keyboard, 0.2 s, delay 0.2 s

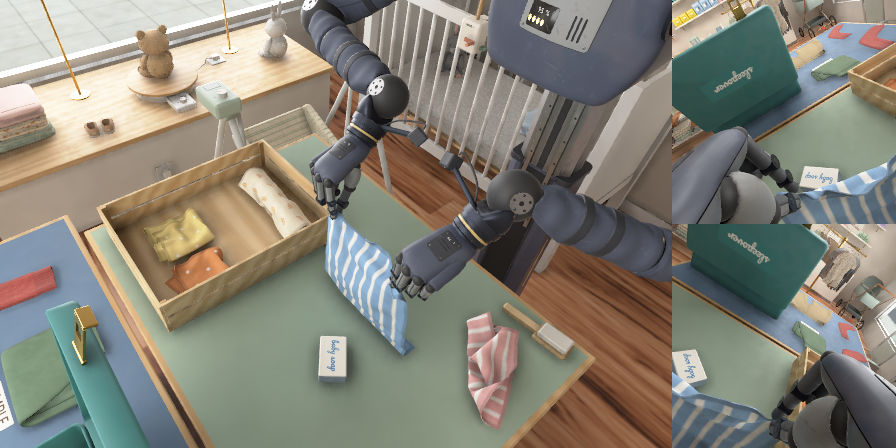R 18 601 603, -5 98 -17, -80 -14 -58, 0, tips 14 38 125, 17 50 125, 6 45 63, -10 43 56, -22 41 51. L 124 606 449, -23 97 10, 82 14 56, 0, tips 16 -39 125, 21 -53 126, 6 -45 63, -10 -43 56, -22 -42 51. Base. Camera 1604, 2 72 69, 100 -3 0

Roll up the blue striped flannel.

R> d3 f4 w3 L> d4 f3 w3 l1
